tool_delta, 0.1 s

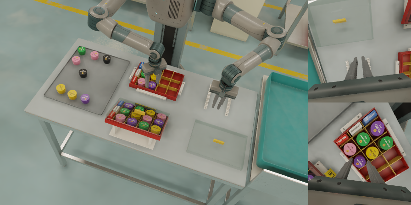R 91 1228 1003, 0 100 0, 89 0 45, 56. L 429 1175 829, 0 100 0, -95 0 31, 17. Base. Camera 1277, 7 81 58, 100 -8 0

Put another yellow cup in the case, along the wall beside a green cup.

R507483479 L500500500 B500500500
